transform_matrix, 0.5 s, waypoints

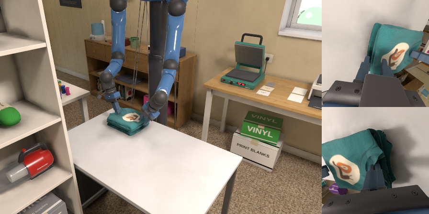R 491 18 70, 6 35 -94, -16 -92 -35, 2. L 520 217 75, -10 -54 -84, -15 -83 54, 30. Base. Camera 1589 833 823, -80 -38 -47, -44 90 2
right matrix: 0.984 -0.164 0.064 0.491 -0.176 -0.921 0.348 0.018 0.001 -0.354 -0.935 0.070; gripper: 0.002
left matrix: 0.984 -0.147 -0.096 0.520 -0.176 -0.826 -0.536 0.217 -0.001 0.544 -0.839 0.075; gripper: 0.030
base: 0.000 0.000 0.000

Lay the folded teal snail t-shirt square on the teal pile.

right matrix: 0.984 -0.164 0.064 0.491 -0.176 -0.920 0.349 0.018 0.001 -0.355 -0.935 0.070; gripper: 0.000
left matrix: 0.985 -0.158 -0.073 0.510 -0.174 -0.899 -0.403 0.224 -0.002 0.409 -0.912 0.109
